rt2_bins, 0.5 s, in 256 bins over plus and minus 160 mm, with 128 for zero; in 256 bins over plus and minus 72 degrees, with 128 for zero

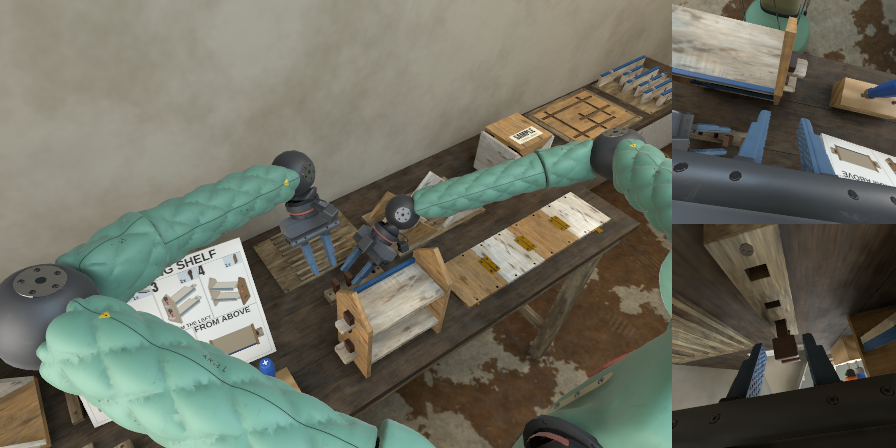R 735 -12 62, 1 74 -67, -100 1 0, 42. L 661 109 261, -44 -1 -90, 2 100 -2, 32. Base. Camera 97 416 1045, 59 -36 -72, -54 -84 -3

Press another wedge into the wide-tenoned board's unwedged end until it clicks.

0 127 128 128 128 128 128 255 128 128 128 128 128 128 181 128 128 128
